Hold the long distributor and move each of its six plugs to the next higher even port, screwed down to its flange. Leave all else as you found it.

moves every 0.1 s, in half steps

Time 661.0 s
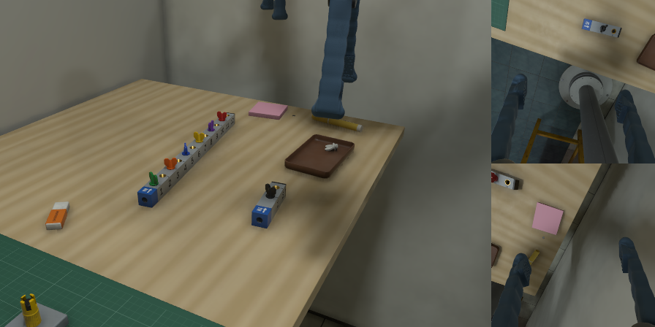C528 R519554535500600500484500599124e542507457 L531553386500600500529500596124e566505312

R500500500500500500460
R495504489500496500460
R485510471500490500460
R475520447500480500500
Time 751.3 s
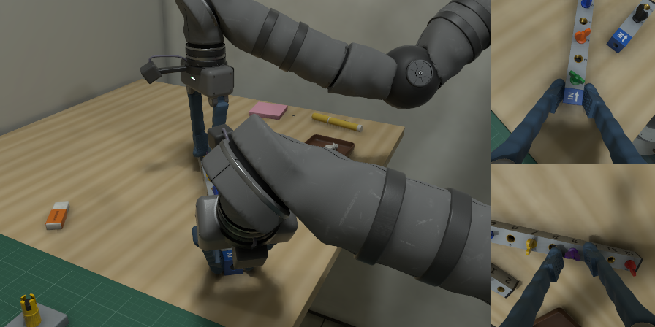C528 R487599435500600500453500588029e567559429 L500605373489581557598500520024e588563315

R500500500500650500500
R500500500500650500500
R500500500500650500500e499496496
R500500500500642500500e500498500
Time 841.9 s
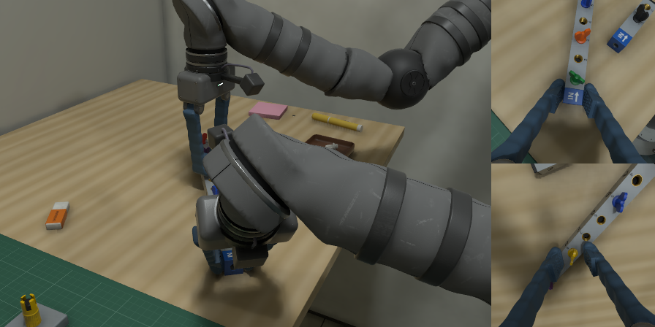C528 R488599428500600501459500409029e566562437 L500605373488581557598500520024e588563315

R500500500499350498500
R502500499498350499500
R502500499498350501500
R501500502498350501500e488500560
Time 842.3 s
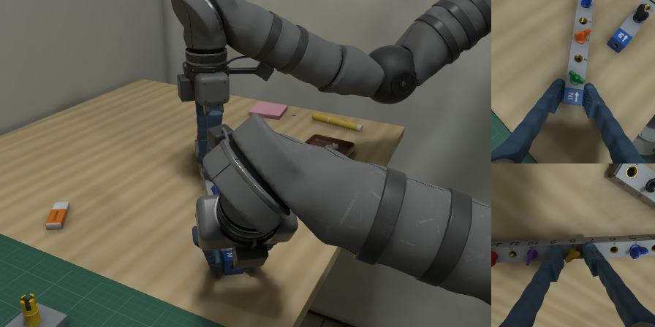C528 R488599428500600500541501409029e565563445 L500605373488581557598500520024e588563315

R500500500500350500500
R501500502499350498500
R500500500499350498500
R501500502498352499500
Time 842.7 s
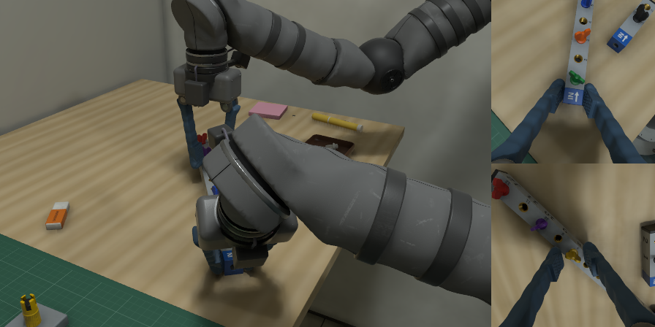C528 R488599428500600501595500470029e562562454 L500605373488581557598500520024e588563315

R500500500498358499500
R500500500498398499500
R500500500498442501500
hold
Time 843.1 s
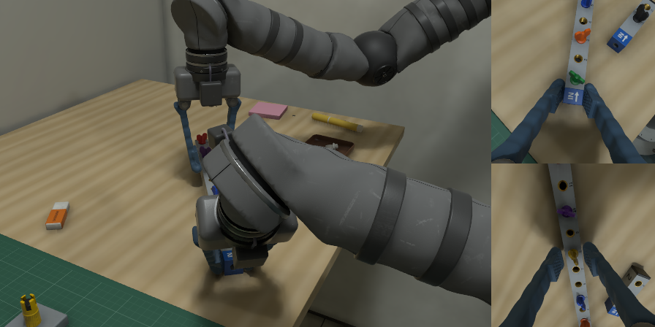C528 R488599428500600500597500524029e561560460 L500605373488581557598500520024e588563315

R500500500500494500471
R500500500
hold
hold
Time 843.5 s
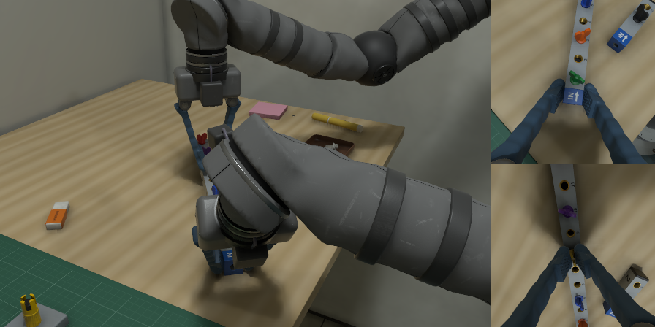C528 R488599428500600500597500525005e561560461 L500605373488581557598500520024e588563315

hold
hold
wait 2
R500498500500548500500
R500498500500594500500
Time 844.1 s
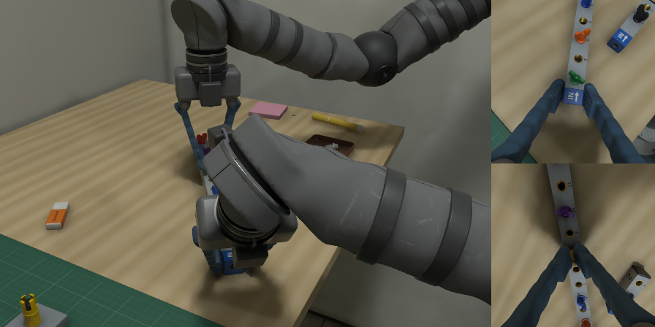C528 R488599428500600500599500514005e561560460 L500605373488581557598500520024e588563315

R500498500500632500500
R499498498500644500500
R500500500500648500500
R500498500500650500500
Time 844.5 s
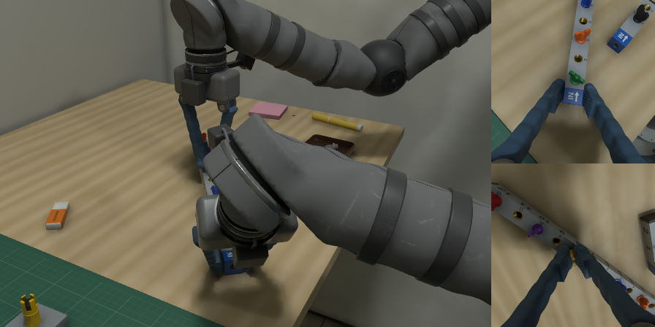C528 R488599428500600500579500439005e563562453 L500605373488581557598500520024e588563315

R500500500501650502500e515508450
R500498500501650502500
R500500500502650499500
R500498500500650500500
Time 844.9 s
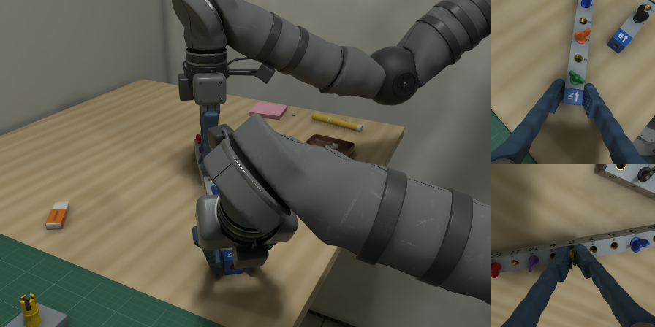C528 R488599428500600500508500400005e565563444 L500605373488581557598500520024e588563315

R500498500500650500500
R500498500502650499500e510494454
R500500500502650499500e507492460
R500500500502648499500e505490465
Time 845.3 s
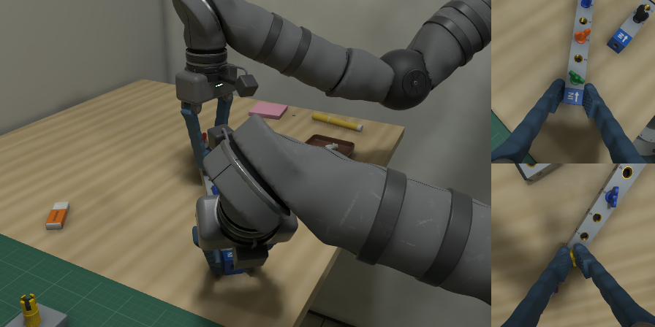C528 R488599428500600500431500428005e567562436 L500605373488581557598500520024e588563315

R500500500500648500500e505492467
R500498500500650500500e504492470
R500498500500650500500e503490474
R500498500502650499500e502490477
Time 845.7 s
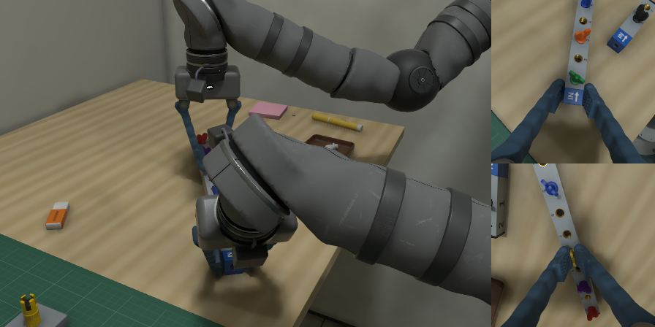C528 R489600428500600500400500502005e568561431 L500605373488581557598500520024e588563315

R500498500502650499500e503490480
R498498501500650500500e501492483
R500498500500650500500e502492485
R500498500500650500500e500492485
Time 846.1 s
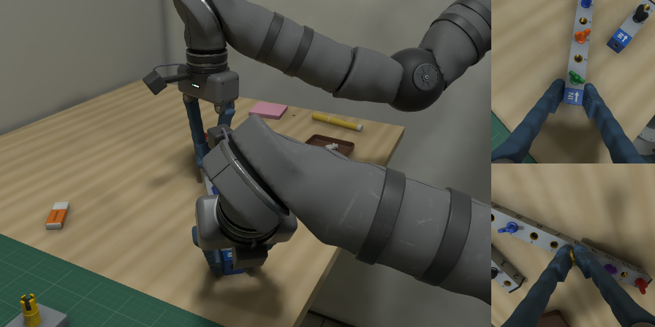C528 R488600428500600500435500576005e568560428 L500605373489581558598500520024e588563315

R500498500500650500500e501492487
R500500500500650500500e501494489
R500500500500650500500e499494490
R500500500500650500500e500494492
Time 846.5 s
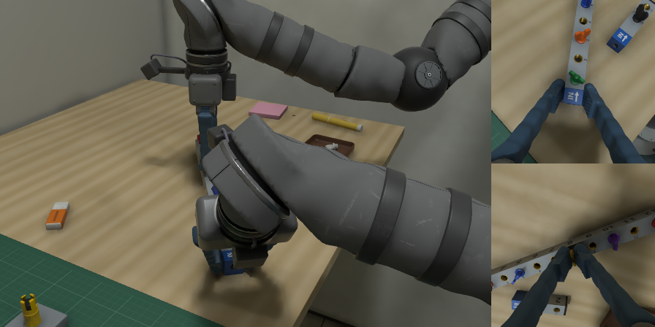C528 R488600428500600500512500599005e568559426 L500605373489581557598500520024e588563315

R500498500500650500500e500494492
R500498500500642500523
R500498500500604500500
hold
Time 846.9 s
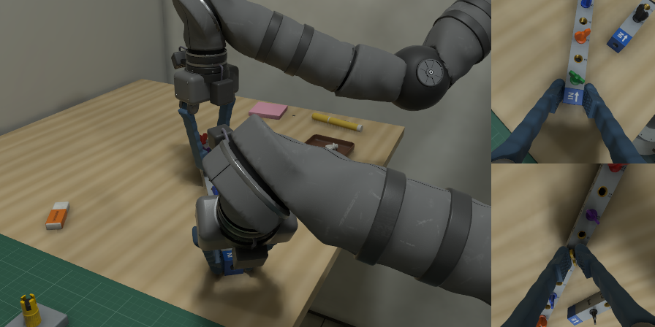C528 R488599428500600500575500566017e568558424 L500605373488581557598500520024e588563315

R500498500500522500500
hold
hold
R500500500500492500500
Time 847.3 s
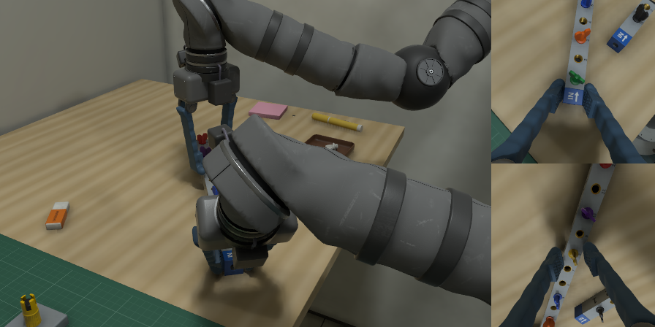C528 R488599428500600500578500562029e568558424 L500605373488581557598500520024e588563315

R500500500500454500500
R500502500500408500500
R500502500500372500500e500506508
R500500500500356500500e499506513
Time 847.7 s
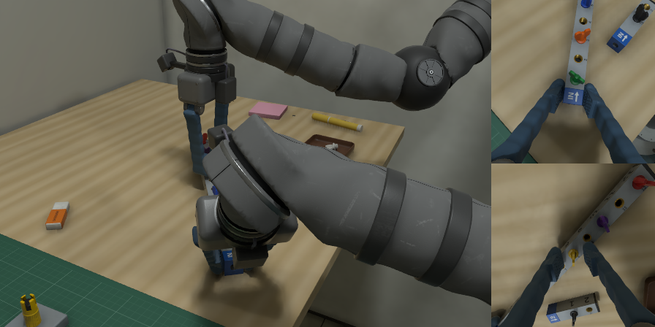C528 R488599428500600500540500592029e568558424 L500605373488581557598500520024e588563315

R500500500500352500500e498506513
R500500500500350500500e498506513
R502500499499350498500
R500500500500350500500
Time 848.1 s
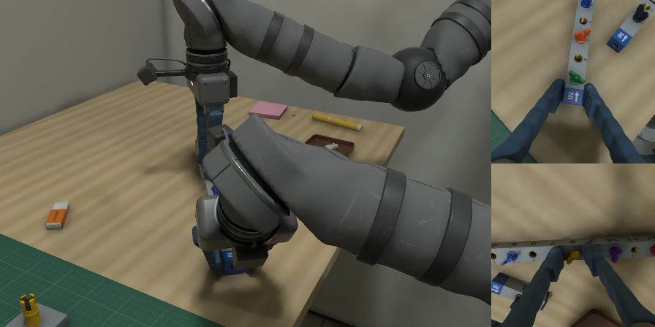C528 R488599428500600500459500591029e568559426 L500605373488581557598500520024e588563315

R500500500500350500500
R500500500500350500500e498506515
R500500500500350500500e495508520
R500500500500350500500e496508524
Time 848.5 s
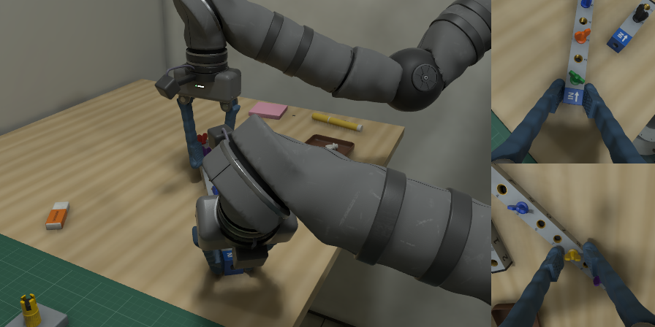C528 R488599428500600500405500531029e568560428 L500605373488581557598500520024e588563315

R500500500500350500500e496508522
R500500500500350500500e496508524
R500500500500350500500e495508526
R500500500500350500500e494508531
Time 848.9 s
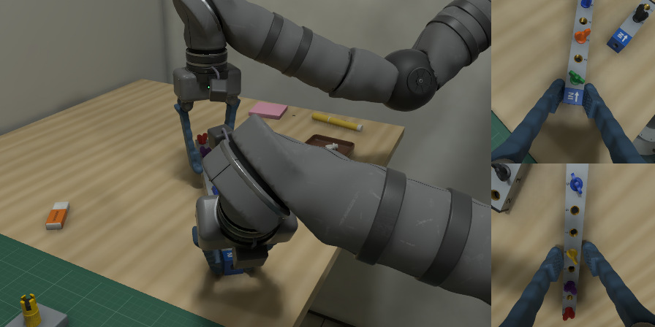C528 R488599428500600500414500450029e567561432 L500605373488581557598500520024e588563315

R502500499499350498500e493508535
R502500499499350498500e492508538
R500500500500350500500e492508544
R500500500498350501500
